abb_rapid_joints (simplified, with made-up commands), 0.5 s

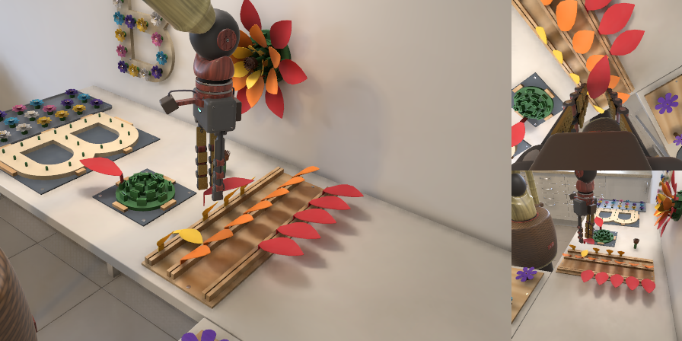R joints 11 6 29 97 -5 49 10, 538 -117 146, -4 -6 -100, -31 -95 7, 37. Torso joints 220. Base. Camera 53 -737 647, 59 62 -51, 74 -66 6
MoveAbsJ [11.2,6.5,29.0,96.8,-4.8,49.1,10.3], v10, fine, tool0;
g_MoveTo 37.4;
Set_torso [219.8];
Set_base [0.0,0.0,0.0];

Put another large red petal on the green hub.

MoveAbsJ [-3.5,2.8,30.1,100.8,-5.9,43.6,-21.3], v300, fine, tool0;
g_MoveTo 36.5;
Set_base [0.1,0.1,0.0];
